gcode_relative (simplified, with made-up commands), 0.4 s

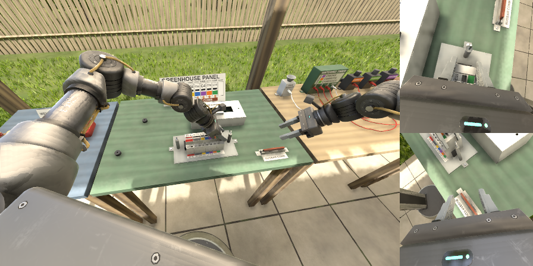R 609 -201 1002, 1 64 -77, 100 -1 1, 56. L 586 41 927, 26 -56 -79, -91 -42 -1, 44. Base. Head 16 49. Camera 121 21 1455, 63 18 -75, 28 -96 0

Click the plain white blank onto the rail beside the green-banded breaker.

T2 G91 G1 X-0.6 Y-0.3 Z11.9 A-0.7 B-0.4 C0.0 S55.6
